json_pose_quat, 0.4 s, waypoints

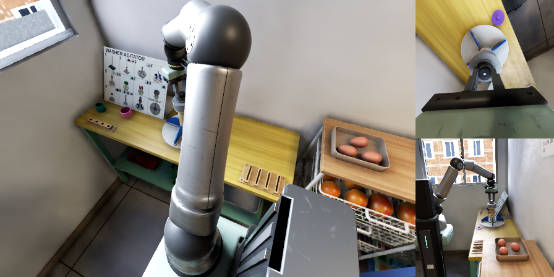R 307 -445 244, 0 0 -100, 47 88 0, 28. Camera -37 80 712, 25 -58 -77, -92 -40 0
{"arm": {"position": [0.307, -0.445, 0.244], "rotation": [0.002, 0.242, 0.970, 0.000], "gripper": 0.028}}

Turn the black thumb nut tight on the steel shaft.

{"arm": {"position": [0.308, -0.445, 0.243], "rotation": [0.002, 0.643, 0.766, -0.001], "gripper": 0.022}}
